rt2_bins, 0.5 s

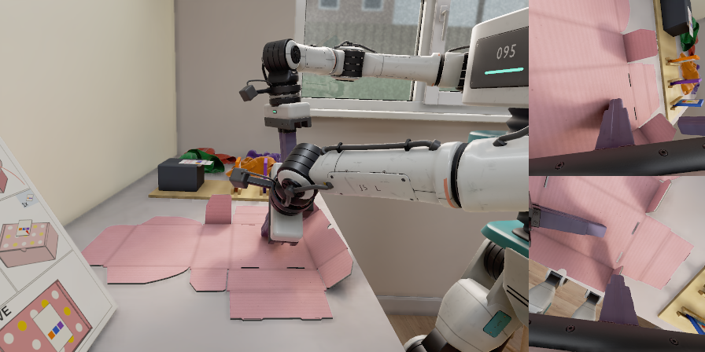R 501 -106 102, -13 -2 -99, 35 -94 -3, 0. L 551 -30 17, 15 -76 -63, -1 -64 77, 0. Camera 584 652 277, -3 -98 -21, -100 3 3

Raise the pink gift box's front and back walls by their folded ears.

0 156 128 136 136 125 203 175 128 128 128 128 128 128 255
